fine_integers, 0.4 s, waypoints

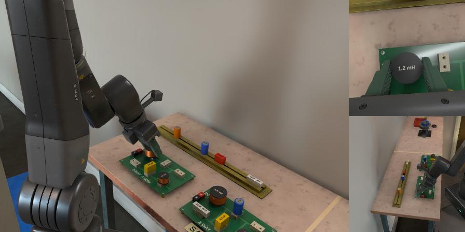R 375 -100 42, 37 -26 -89, -57 -82 0, 43. Camera -365 -304 563, 86 16 -47, 21 -98 4
37519,-10034,4238,27866,-8796,6677,4268

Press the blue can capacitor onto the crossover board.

37559,-9944,4413,27868,-8798,6663,5193
